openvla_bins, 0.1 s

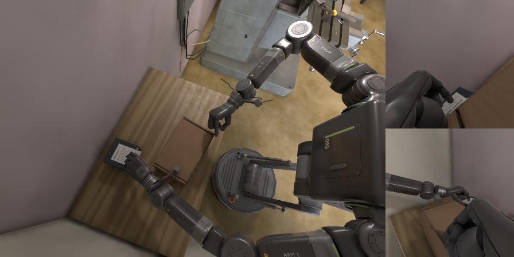R 101 23 743, -18 91 38, -88 1 -47, 0, tips 21 44 81, 17 47 124, 6 44 74, -10 41 66, -22 38 59. L -254 126 758, -53 -18 83, 49 73 48, 10, tips 15 -29 124, 15 -64 125, 6 -44 74, -10 -40 66, -22 -39 60. Base. Camera 869, 10 -33 -94

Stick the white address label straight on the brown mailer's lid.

128 128 128 128 128 128 0 128 128 128 128 128 128 128 128 128 128 128 128 128 128 128 128 127 127 128 128 128 12 128 128 128 128 129 128 128 128 128 128 128 128 128 128 128 128 128 128
